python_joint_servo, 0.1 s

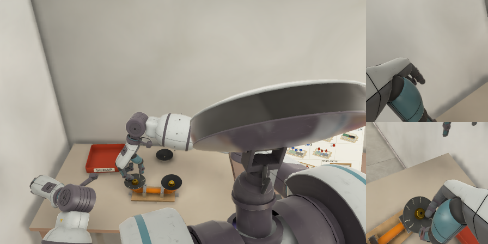R joints 89 13 -74 79 76 -82 -34, 707 120 110, 2 -35 -94, -9 93 -35, 14, tips 21 34 153, 23 82 154, 9 55 93. L joints 21 33 2 131 -16 -86 65, 622 456 191, 46 20 -86, -50 -75 -44, 72, tips 21 5 153, 22 -121 154, 8 -54 93. Torso joints 491. Base. Camera -144 243 980, 77 -30 -57, -34 -94 4
right.servo_j([1.546, 0.221, -1.294, 1.373, 1.320, -1.425, -0.591])
right.gripper.move(0.014)
right.move_thumb(0.021, 0.034, 0.153)
right.move_index(0.023, 0.082, 0.154)
right.move_middle(0.009, 0.055, 0.093)
left.servo_j([0.362, 0.569, 0.027, 2.284, -0.277, -1.500, 1.139])
left.gripper.move(0.072)
left.move_thumb(0.021, 0.005, 0.153)
left.move_index(0.022, -0.121, 0.154)
left.move_middle(0.008, -0.054, 0.093)
torso.move(0.491)
base.move(0.000, 0.000, 0.000)

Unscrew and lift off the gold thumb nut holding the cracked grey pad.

right.servo_j([1.534, 0.233, -1.298, 1.433, 1.305, -1.427, -0.547])
right.gripper.move(0.015)
right.move_index(0.022, 0.083, 0.155)
left.servo_j([0.362, 0.569, 0.027, 2.285, -0.277, -1.500, 1.139])
